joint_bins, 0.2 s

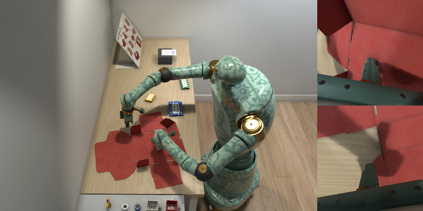R joints 100 17 -89 54 113 -98 68, 685 -159 56, 11 0 -99, 2 100 0, 0. L joints 81 24 -81 91 105 -68 77, 527 -31 15, 0 -59 -81, 2 81 -59, 0. Torso joints 208. Base. Camera 745 1021 1389, -15 -69 -71, -97 23 -2

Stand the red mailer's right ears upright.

128 110 130 109 127 127 128 1 128 128 128 128 128 128 128 0 128 128 128 128
